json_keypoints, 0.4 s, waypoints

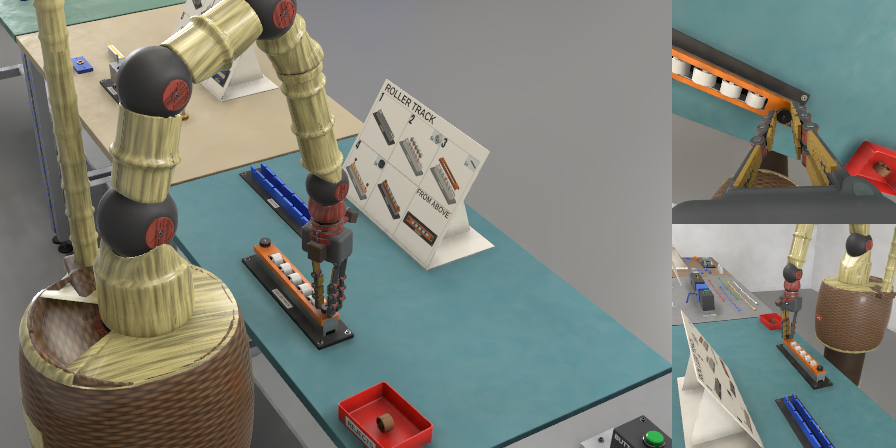R 424 143 82, -1 0 -100, 55 -83 0, 22. Camera -253 -1412 1372, 34 77 -55, 91 -41 0
{"arm": {"points": [424.9, 142.9, 201.7, 412.4, 160.5, 81.8, 435.8, 125.2, 81.7]}}

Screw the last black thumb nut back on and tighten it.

{"arm": {"points": [425.2, 143.7, 200.7, 407.6, 162.8, 80.6, 442.5, 123.5, 80.8]}}
